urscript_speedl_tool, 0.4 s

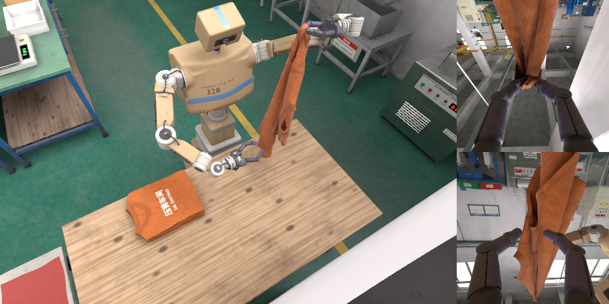R 153 1076 740, 84 4 55, -55 0 84, 36, tips 0 -27 146, 0 26 147. L 277 537 854, -85 -22 -48, 49 0 -87, 0, tips 0 4 147, 0 -11 148. Base. Camera 2178, 1 83 55, 100 -1 0

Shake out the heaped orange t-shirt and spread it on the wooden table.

speedl(in_tool([-0.066, 0.014, 0.063, 0.09, -0.02, 0.01]), a=5) # right
rq_move(182) # right
set_thumb([0.000, 0.000, 0.000]) # right
set_index([0.000, 0.000, 0.000]) # right
speedl(in_tool([0.000, 0.000, 0.000, 0.00, 0.00, 0.00]), a=5) # left
rq_move(255) # left
set_thumb([0.000, 0.000, 0.000]) # left
set_index([0.000, 0.000, 0.000]) # left
set_base([0.000, 0.000, 0.000])
